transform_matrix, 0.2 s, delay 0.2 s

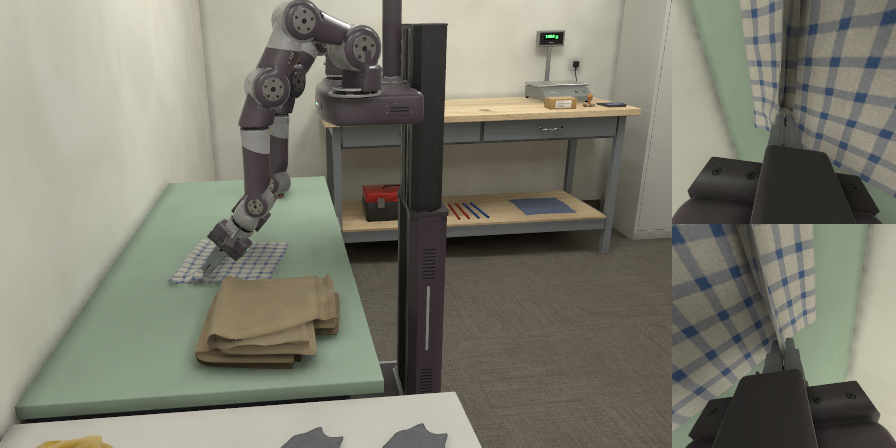R 406 25 179, 60 -28 -75, 75 -14 65, 7. L 446 256 176, 62 -12 -77, -73 27 -63, 3. Base. Camera 198 1669 759, -5 -95 -32, -100 6 -2
right matrix: 0.287 0.748 0.598 0.406 0.949 -0.139 -0.282 0.025 -0.128 0.649 -0.750 0.179; gripper: 0.007
left matrix: -0.286 -0.729 0.622 0.446 -0.955 0.272 -0.120 0.256 -0.081 -0.629 -0.774 0.176; gripper: 0.003
base: 0.000 0.000 0.000

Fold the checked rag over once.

right matrix: 0.287 0.749 0.597 0.406 0.949 -0.138 -0.283 0.025 -0.129 0.648 -0.750 0.179; gripper: 0.011
left matrix: -0.285 -0.729 0.622 0.446 -0.955 0.271 -0.120 0.256 -0.081 -0.628 -0.774 0.176; gripper: 0.018
